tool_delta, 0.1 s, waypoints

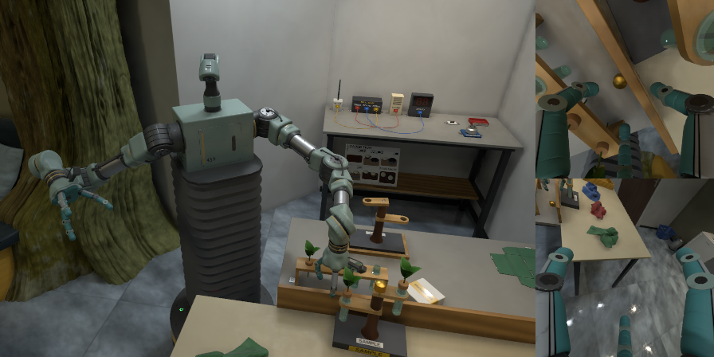R -542 704 951, 66 45 -61, -70 6 -71, 142, tips 0 -82 147, 71 41 147, -71 41 147. L 232 939 937, 0 100 1, -17 1 -99, 78, tips 0 47 146, 41 -24 147, -41 -23 146. Base. Camera 1058, 1 50 86, 100 -2 0

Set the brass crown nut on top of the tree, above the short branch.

R500501500500500500500 L502500522500500500501t500500500i500501500m500501500 B500500500
